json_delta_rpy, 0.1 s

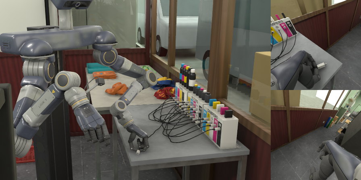R 447 -269 234, 11 24 -97, 91 -42 0, 36, tips 15 12 111, 15 82 113, 7 44 74, -10 40 66, -21 39 60. L 344 118 -4, 17 -34 -93, -90 -43 0, 0, tips 18 -36 106, 19 -56 108, 7 -43 74, -10 -40 66, -22 -39 59. Base. Camera 1071 -1014 692, -53 80 -28, 83 55 0

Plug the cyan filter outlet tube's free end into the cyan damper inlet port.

{"right": {"grip": 0.38}, "left": {"thumb": {"thumb_x": 1.5, "thumb_y": -8.3, "thumb_z": -5.0}, "index": {"index_x": 2.0, "index_y": 7.9, "index_z": -5.6}, "middle": {"middle_x": 0.8, "middle_y": -0.1, "middle_z": -1.8}, "ring": {"ring_x": 0.1, "ring_y": -0.1, "ring_z": -2.3}}}
